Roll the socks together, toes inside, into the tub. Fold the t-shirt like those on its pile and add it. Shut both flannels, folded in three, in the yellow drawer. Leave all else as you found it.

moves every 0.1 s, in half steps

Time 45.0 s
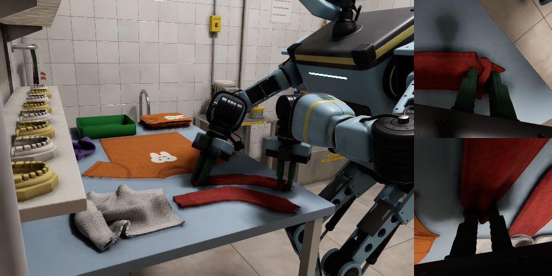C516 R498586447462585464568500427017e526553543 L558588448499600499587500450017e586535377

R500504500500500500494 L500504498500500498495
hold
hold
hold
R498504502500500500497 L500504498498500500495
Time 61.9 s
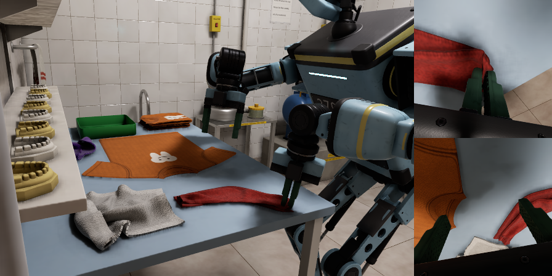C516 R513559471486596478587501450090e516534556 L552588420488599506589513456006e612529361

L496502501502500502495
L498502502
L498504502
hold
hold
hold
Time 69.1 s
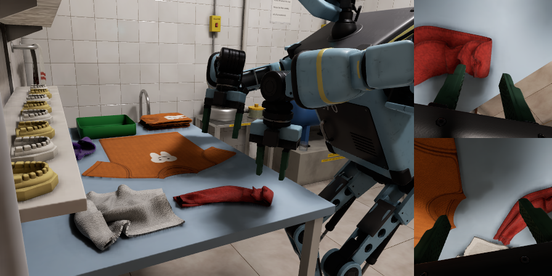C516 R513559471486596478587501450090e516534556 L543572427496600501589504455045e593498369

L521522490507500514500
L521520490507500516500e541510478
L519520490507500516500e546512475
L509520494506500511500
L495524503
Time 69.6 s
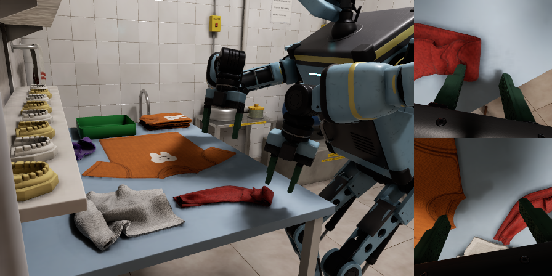C516 R513559471486596478587501450090e516534556 L547578424483598508588519456045e604502363

L484526509
L479526510
L482524508
L484520507
L487518505
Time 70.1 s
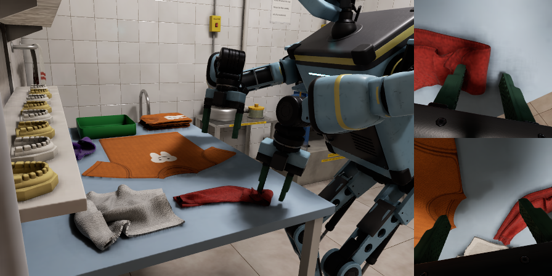C516 R513559471486597478587501450090e516534556 L543585426483598508588519456045e598505365

L489518506
L491514504
hold
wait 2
L500502500
hold
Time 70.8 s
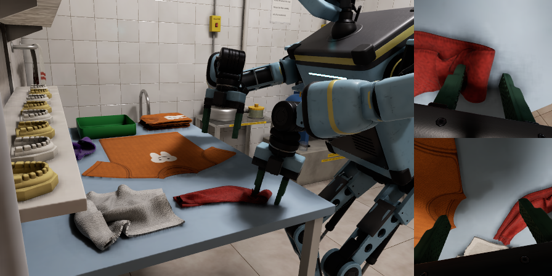C516 R513559471486596478587501450090e516534556 L541587427483598508588519456045e596507366

L500502502500500500495
L498502502502500502500
L495502503502500502493
L496502501502500502500
L495504503502500502494
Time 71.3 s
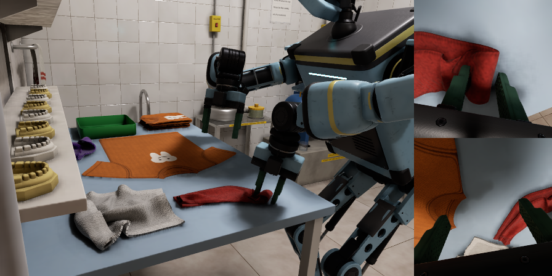C516 R513559471486596478587501450090e516534556 L540587428481598509587521456029e596507366

L495502503501500504500
L495504503502500502490
L493504503502500502490
L496504501502500502497
L496504501
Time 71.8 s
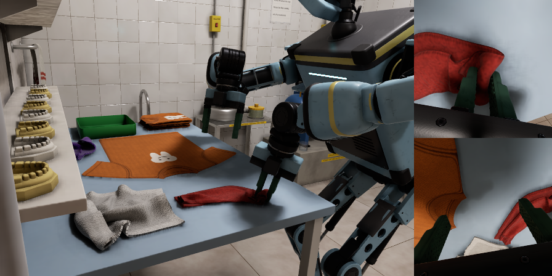C516 R513559471486596478587501450090e516534556 L539587428478597511587525456017e596508366

L496506501500500500493
L495506503
L497506503500500498496
L496506501
L496508501
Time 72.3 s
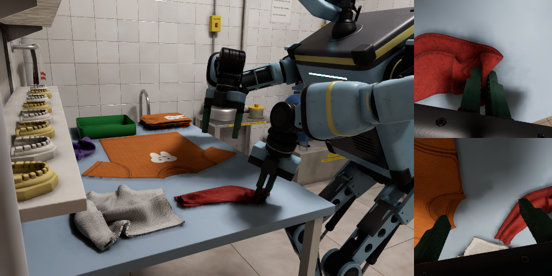C516 R513559471486596478587501450090e516534556 L538587429478597511587525456008e596508366

L495508503
L495508503
hold
L498506500498500498500
L498502500492500488500e474488517
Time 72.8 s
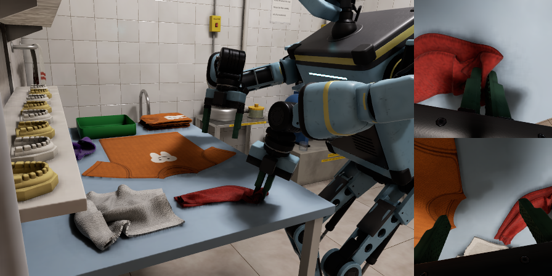C516 R513559471486596478587501450090e516534556 L537587429479597510587523456008e594508367

L496496501488500479500
L493492503487500475500
L495488503487498473500
L495484503487498475500
L495486503489500477500
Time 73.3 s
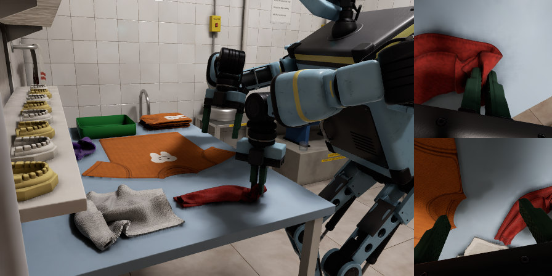C516 R513559471486597478587501450090e517534556 L536584430502600499590498456007e583503375

L498492502
L498496500497500495500
hold
L500500500
hold
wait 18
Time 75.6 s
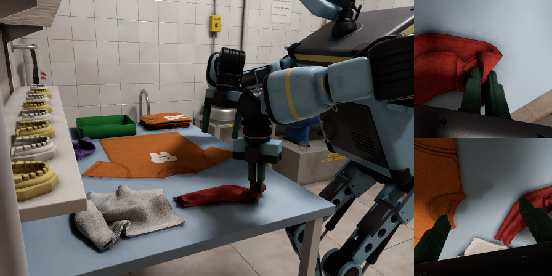C516 R513559471486596478587501450090e517534556 L535583430506600496589493456007e580503378

L496496501496500491500
L493492503492498482500
L491490504490496478500
L491490504489496475500
L491492502489496477500
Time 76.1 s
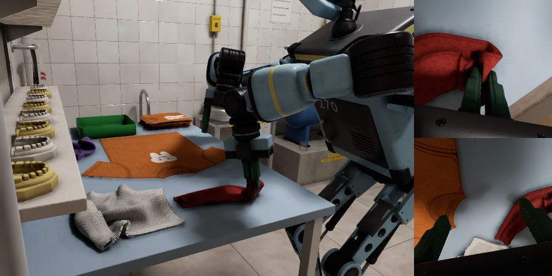C516 R513559471486597478587501450090e517534556 L534582431521597490588476458007e573502385

L493492505490498478500
L493494505490498479500
L491496504492496482500
L489500502492496482500e473504539
L489500502492496482500
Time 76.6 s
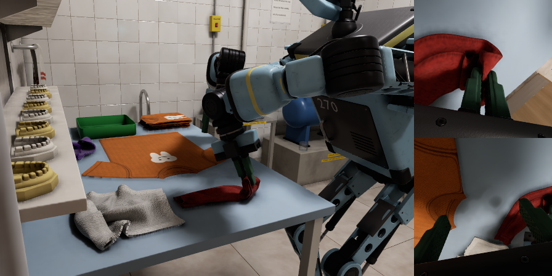C516 R513559471486596478587501450090e516534556 L531580432539590483583457464007e566504395

L489498504492496482500
L491498504492496482500
L491500504492498482500
L491500504494496482500
L489504504494496482500
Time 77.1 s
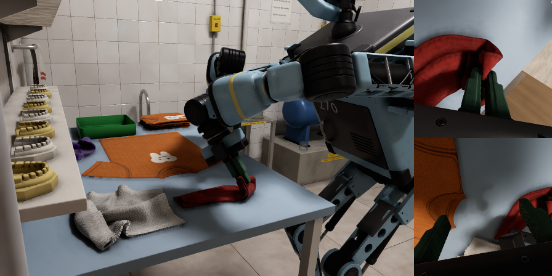C516 R513559471486596478587501450090e516534555 L529580433555581478575441470007e560508406

L487508501492496482500
L487512501492496480500
L489512502494496480500
L491512504494496482500
L491512502493496484500e485526572
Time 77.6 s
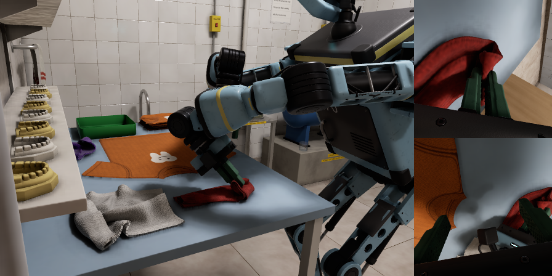C516 R513559471486597478587501450090e516534555 L526583434569569476565427477007e555518421

L493508503494498489500e491510563
hold
L498500500500500500500
hold
hold
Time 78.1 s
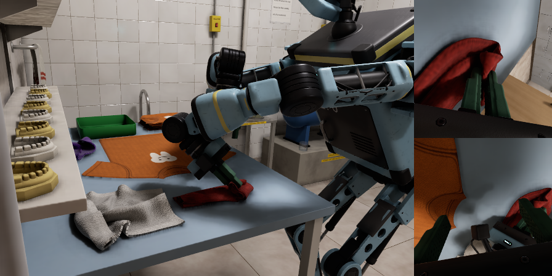C516 R513559471486597478587501450090e516534556 L525584434572565475561424480007e554519429

L498504502501500504500
L496506501503500507505
L500502500
L504496499502500502512
L504492499502500502500
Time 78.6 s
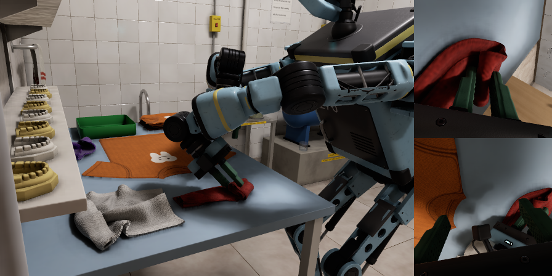C516 R513559471486596478587501450090e516534556 L525584434570567476564426478024e554517426

L502492498501500504500
L494486501502500511500
L485480505504500517504
L480476508508500520500
L482476506508500520505
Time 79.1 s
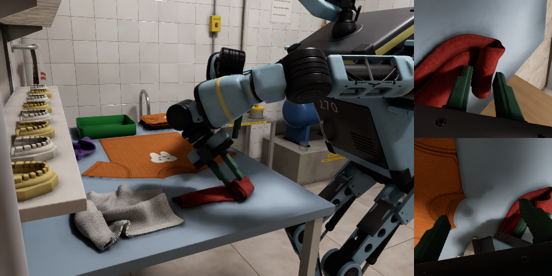C516 R513559471486596478587501450090e516534556 L522580435562576479572435476028e555509420

L493478503508500522500
L504482499507500524504
L511482494509500526500
L511480494511500527505
L511480496509498526500e536450444
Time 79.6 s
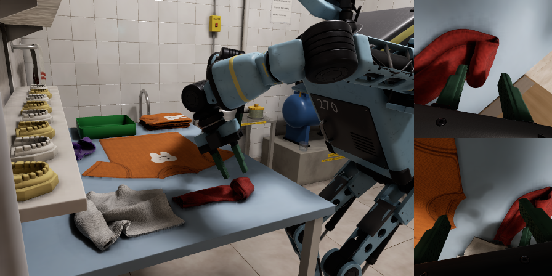C516 R513559471486596478587501450090e516534556 L523574434543589485584455471042e561496406

L511480498509498526504e535454452
L511480496509500526500
L511482496509500524500
L507488497505500515500
hold
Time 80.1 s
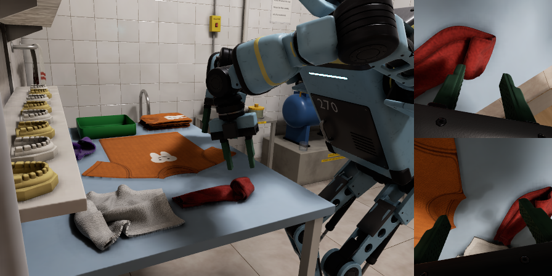C516 R513559471486596478587501450090e517534556 L525569434522597492592476469046e570487395

hold
hold
L509508498506504509500
L515516495510508522503
L518518494513510527500
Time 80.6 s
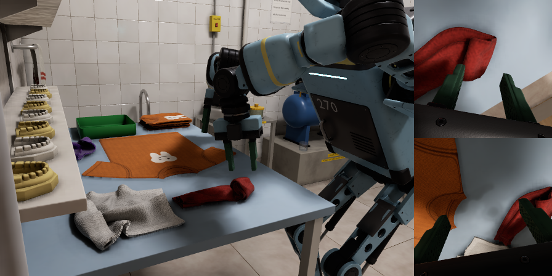C516 R513559471486596478587501450090e516534556 L527571433514599495593485466049e574487390

L517516496513510527500
L515516495513510527500
L515516495513510527503
L517518496513508527500
L517518497511508527500
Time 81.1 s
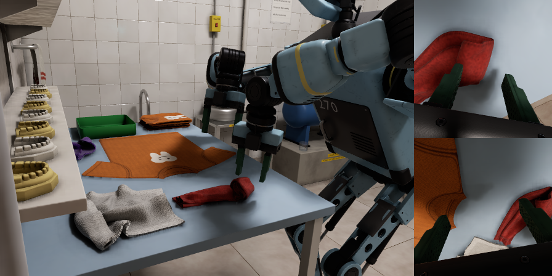C516 R513559471486596478587501450090e517534556 L531576432489599506590513458052e585488377

L508522500506506518500e525534471
L497528503505502507500
L491534504503500503500
L491532504501500504500
L493524503
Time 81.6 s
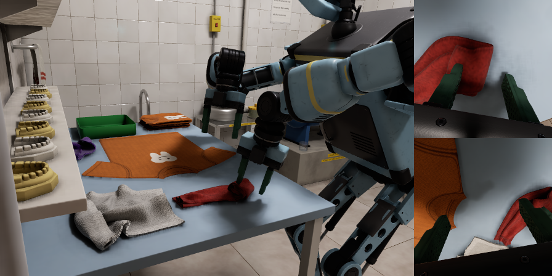C516 R513559471486597478587501450090e517534556 L531583433479597511587523456052e587495373

L495518503
L496514501
L496512501
L498508502
hold
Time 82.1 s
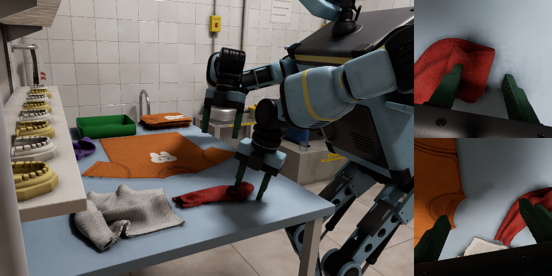C516 R513559471486596478587501450090e517534556 L530587433479597511587524456052e586498374

hold
L498502502502500502495
L496502501503500505489
L496502501503500505500
L496502501503500505494
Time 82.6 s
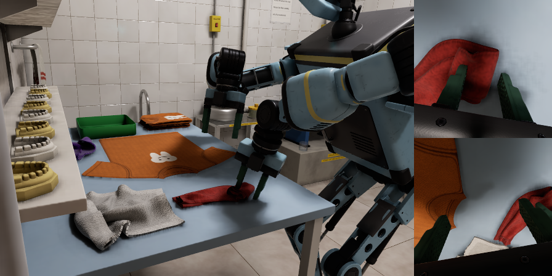C516 R513559471486596478587501450090e517534556 L529587433476596513586527457036e586498373

L495502503503500505500
L495502503503500505495
L493502503501500504500
L495502503501500504492
L495502503503500505500
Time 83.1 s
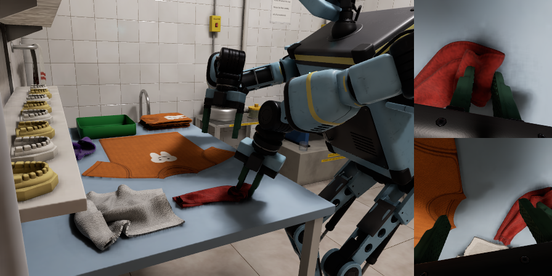C516 R513559471486596478587501450090e517534556 L528586434471595515584533457023e587499373

L496504501502498502495
L496504501502500502500
L496506501502500502493
L496506501502500502500
L496506501502500502495
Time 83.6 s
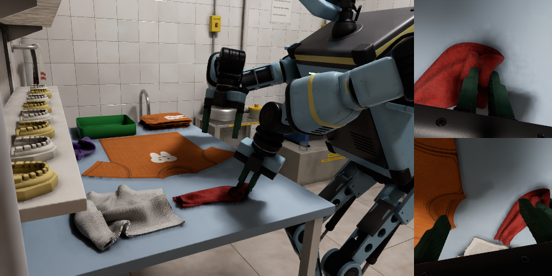C516 R513559471486596478587501450090e517534556 L526586435468593517583536458011e588500372

L495506503
L498508502
L498508502500500500500
L498508500500500500496
L500508500
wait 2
L500506500
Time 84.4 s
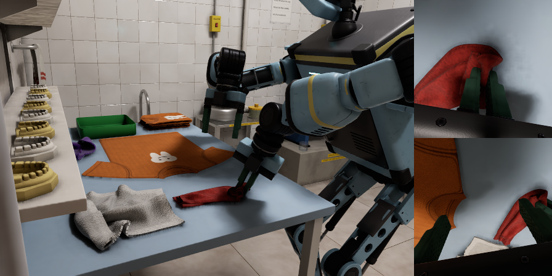C516 R513559471486596478587501450090e517534556 L526587435467593517583538458009e588501372

L500500500496500489500
L500494500492500480500e472476527
L498490500489500477500
L498488500487500477500
L500484500489500477500
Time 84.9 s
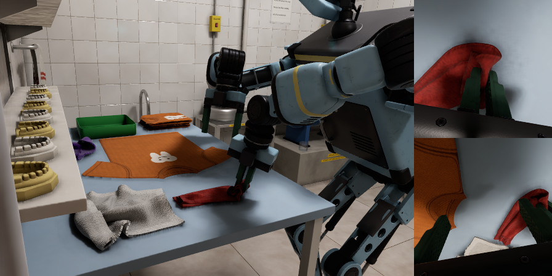C516 R513559471486597478587501450090e517534556 L526585435481598510587521456009e582496378

L500484502490500479500
L500490502495500487500
L500496500497500495500
hold
hold
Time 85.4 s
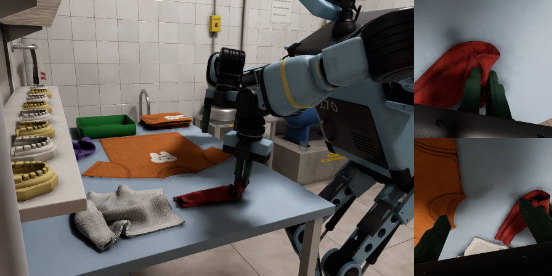C516 R513559471486597478587501450090e517534556 L526582435491599505589510455009e578494382

hold
hold
L517500497
L536500493500502498500
L545500491
L545500489498502498500
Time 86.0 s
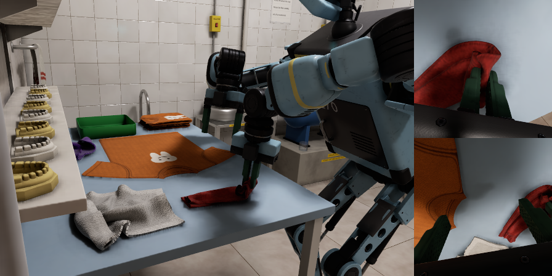C516 R513559471486596478587501450090e517534556 L532582434492600505589510455009e582494378

L545500491e521486486
L543500491498502498500e524488483
L543500491e524494483
L545502491498502498500
L545500491
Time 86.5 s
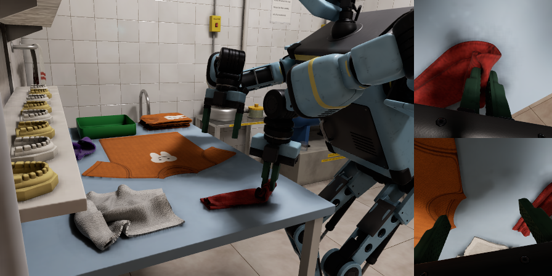C516 R513559471486596478587501450090e517534556 L544582431493600504588508453009e588492374

L543500491e529508478
L545500491500502498500e535524471
L545500491498504498500
L543500491
L541500492
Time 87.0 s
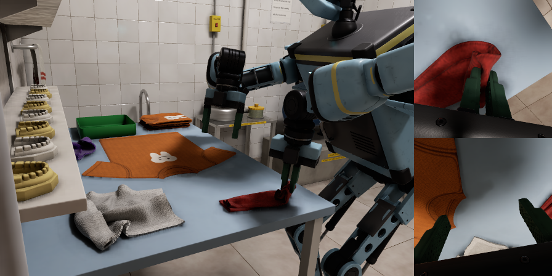C516 R513559471486596478587501450090e517534556 L555582429494600504587507451009e596495368

L526500495
hold
hold
hold
L500500500500512500500
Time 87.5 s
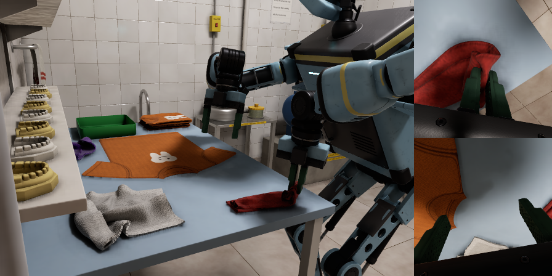C516 R513559471486597478587501450090e517534556 L559582428494600504587507451009e599495366

L500500498500524500500
L500500498500528498500
L502500498500528498500
L502500498500526500500
L500502498500526500500e500494502
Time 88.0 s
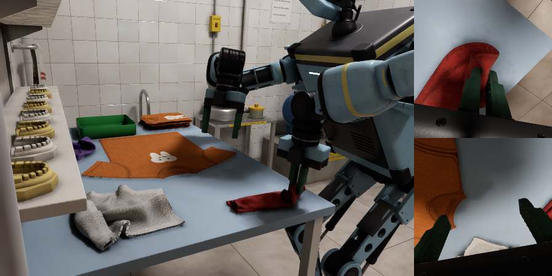C516 R513559471486596478587501450090e517534556 L559582428495600505573507432009e600495366

L500502500498528500500
L500500500498528500500
L502498498500526500500e508512493
L502500498500526500500e510522490
L502502498500528500500
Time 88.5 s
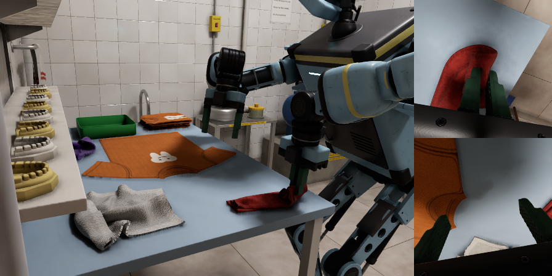C516 R513559471486596478587501450090e516534556 L559582428497600506554507416009e600497365

L502500498500528500500
L500498498500526500500
L500500498500524500500
L500500498500516500500
L500500500
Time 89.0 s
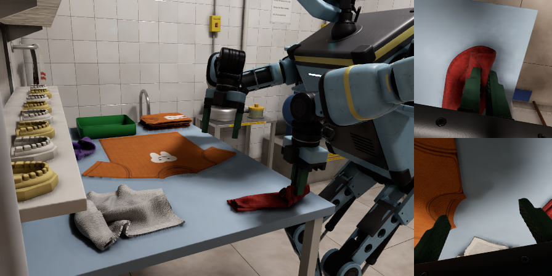C516 R513559471486596478587501450090e516535555 L560582427498600506535507406009e601498365

hold
hold
L500500500498488500500
L500500502498476500500
L498500502498472498500
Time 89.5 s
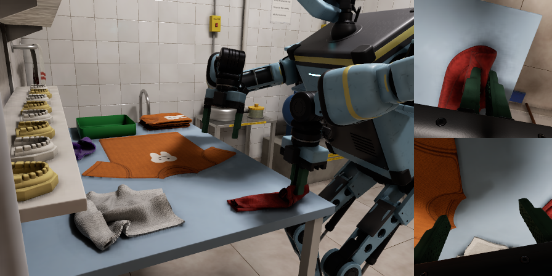C516 R513559471486597478587501450090e516535555 L560582428498600505545506411009e600498365

L498500502498472498500
L498500502497470497500e489490506
L500500502496470499500
L498498502498472500500
L500500502498470498500
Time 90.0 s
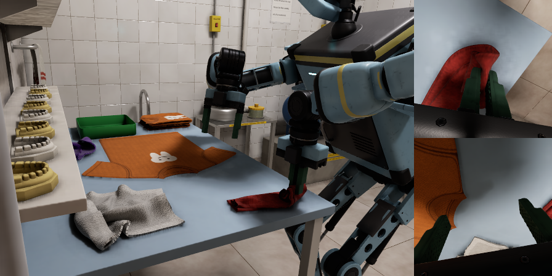C516 R513559471486597478587501450090e516534556 L559582428498600503567503426009e598497366

L500500502498470498500
L500500502497470497500
L498498500497470497500
L498498502497472497500
L498498502495476493500
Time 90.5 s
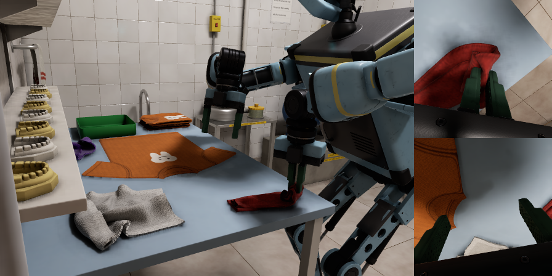C516 R513559471486597478587501450090e516534556 L559582428501600499585499447009e596497367

L496498501495478487500e474492517
L494496501494480482500
L492496500494482482500
L494496501494482482500
L494496499494482482500
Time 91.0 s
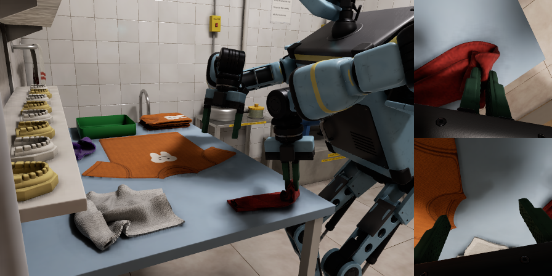C516 R513559471486597478587501450090e517534556 L557581428517598495591482464009e588496372

L494496501494482482500
L494496501493480484500
L494494501491482484500
L494496501494482482500
L491498502496482481500
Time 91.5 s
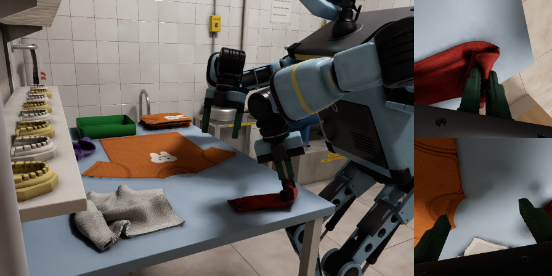C516 R513559471486596478587501450090e517534556 L555580429534594493592465481009e582496377

L490500500498482481500e480506516
L490500498498480481500e483508515
L490502498498480481500e483510515
L490502498500482482500
L490498500500482482500
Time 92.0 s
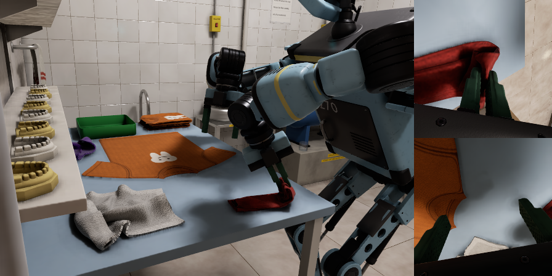C516 R513559471486596478587501450090e516534556 L552580428551586500586449497009e577499382

L490500500498482481500
L488500499498482481500
L488504497499482484500
L489508496501484484500
L488510497504484482500
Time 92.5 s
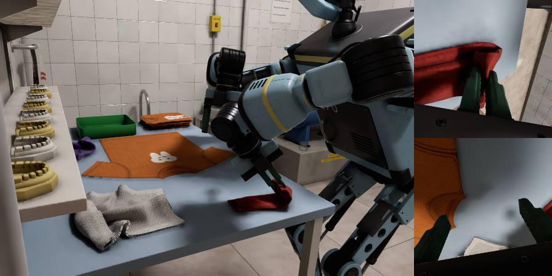C516 R513559471486596478587501450090e516534556 L549581428564577509576436510009e573504385

L488510497504484482500
L487510495503484484500
L489508496501486486500
L492504498500492490500
hold
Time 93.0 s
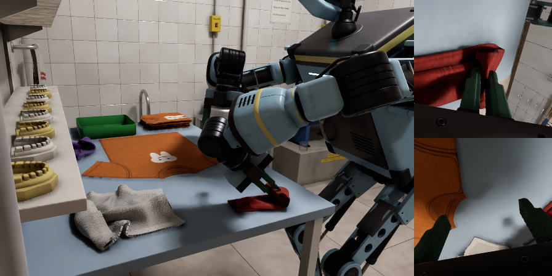C516 R513559471486597478587501450090e516534556 L547583427571568518566427517009e570510388

hold
hold
hold
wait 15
L494504499502492498500
L491508496503486497505
